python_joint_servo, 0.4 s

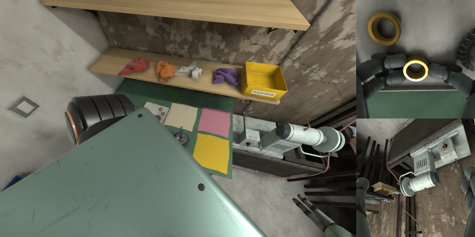R joints -27 76 141 32 -62 -32, 417 -328 1162, 57 1 -82, 0 100 1, 126, tips 0 -75 146, 12 74 147, -12 74 147. L joints -29 35 73 43 -48 -169, 176 491 783, 0 0 -100, 91 42 0, 24, tips 0 23 129, 12 -19 130, -12 -19 130. Torso joints 941. Base. Head 49 57. Camera 97 51 1689, 36 41 -84, 75 -66 0
right.servo_j([-0.469, 1.320, 2.458, 0.556, -1.083, -0.559])
right.gripper.move(0.126)
right.move_thumb(0.000, -0.075, 0.146)
right.move_index(0.012, 0.074, 0.147)
right.move_middle(-0.012, 0.074, 0.147)
left.servo_j([-0.505, 0.611, 1.268, 0.754, -0.830, -2.941])
left.gripper.move(0.024)
left.move_thumb(0.000, 0.023, 0.129)
left.move_index(0.012, -0.019, 0.130)
left.move_middle(-0.012, -0.019, 0.130)
torso.move(0.941)
base.move(0.000, 0.000, 0.000)
head.move(0.848, 1.001)

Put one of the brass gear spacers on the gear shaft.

right.servo_j([-0.472, 1.328, 2.458, 0.555, -1.078, -0.552])
left.servo_j([-0.556, 0.654, 1.352, 0.764, -0.847, -2.883])
left.gripper.move(0.010)
left.move_thumb(0.000, 0.018, 0.127)
left.move_index(0.012, -0.016, 0.129)
left.move_middle(-0.012, -0.014, 0.129)
head.move(0.847, 1.001)
